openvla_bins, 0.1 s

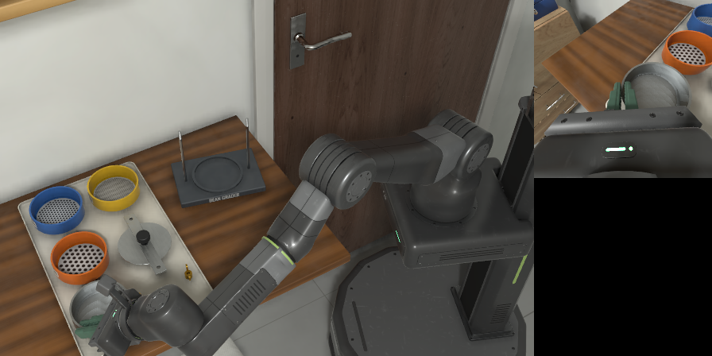R -326 271 1247, -77 23 59, 29 -70 66, 6. Base. Camera 1140, -1 -69 -73

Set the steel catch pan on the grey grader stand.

128 121 120 128 128 128 1 128 128 128
